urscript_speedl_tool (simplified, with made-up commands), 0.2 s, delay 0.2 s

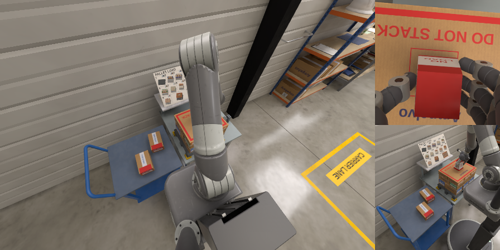R 122 767 628, -16 94 31, 88 -1 48, 61, tips 0 -44 176, 30 40 178, 0 41 178, -30 42 178. Base. Camera 1129, 0 82 57, 100 0 0

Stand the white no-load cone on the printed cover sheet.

speedl(in_tool([-0.003, 0.000, 0.009, 0.00, 0.00, 0.00]), a=5)
rq_move(178)
set_thumb([0.000, 0.000, 0.000])
set_index([0.000, 0.000, 0.000])
set_middle([0.000, 0.000, 0.000])
set_ring([0.000, 0.000, 0.000])
set_base([0.000, 0.000, 0.00])
